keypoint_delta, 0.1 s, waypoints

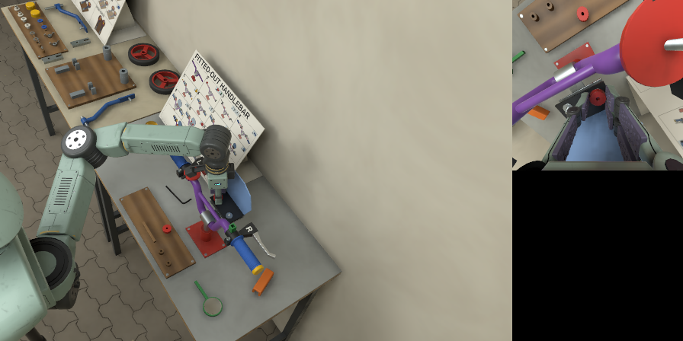R 39 1099 771, 9 99 6, -10 -5 99, 26. Base. Camera 1263, 11 78 62, 99 -14 0

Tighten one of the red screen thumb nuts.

R500500500498499506500499497 B500500500
